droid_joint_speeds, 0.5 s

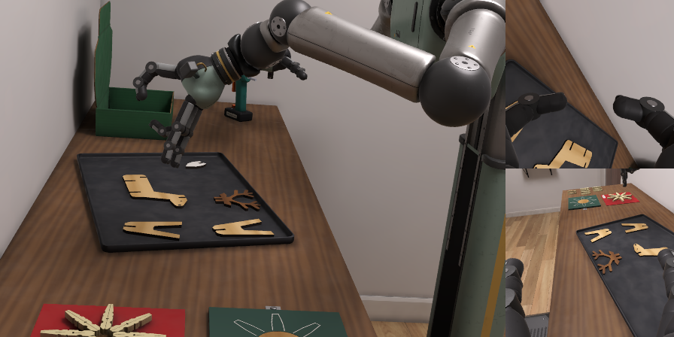R joints -7 54 13 125 -64 35 134, 396 -163 242, 11 98 -19, 99 -11 1, 126, tips 0 -76 145, 23 103 129, 0 74 147, -23 103 129. L joints 51 67 -45 117 -51 -40 -101, 660 319 244, 83 -4 -56, 46 -52 72, 40, tips 0 30 129, 23 -98 133, 0 -27 130, -23 -98 133. Torso joints 728. Base. Camera 589 1562 554, -9 -95 -30, -99 7 8

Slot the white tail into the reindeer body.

[0.00, 0.00, 0.00, 0.00, 0.00, 0.00, 0.00, 0.00, 0.000, 0.000, 0.000, 0.000, 0.000, 0.000, 0.000, 0.000, 0.000, 0.000, 0.000, 0.000, 0.05, -0.07, -0.09, 0.13, -0.07, -0.10, -0.42, 0.69, 0.000, 0.000, 0.000, 0.000, 0.000, 0.000, 0.000, 0.000, 0.000, 0.000, 0.000, 0.000, 0.000, 0.000, 0.000, 0.000]
